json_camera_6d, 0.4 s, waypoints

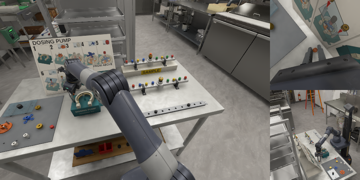R -393 19 745, -39 62 68, 17 -67 72, 20. Base. Camera 543, 0 -73 -69
{"arm": {"position": [-0.393, 0.019, 0.745], "rotation": [-0.906, -0.394, -0.153, 0.172, -0.674, 0.718], "gripper": 0.020}, "base": [0.000, 0.000, 0.000]}

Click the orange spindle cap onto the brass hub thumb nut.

{"arm": {"position": [-0.393, 0.015, 0.742], "rotation": [-0.906, -0.395, -0.153, 0.172, -0.674, 0.718], "gripper": 0.000}, "base": [0.000, 0.000, 0.000]}
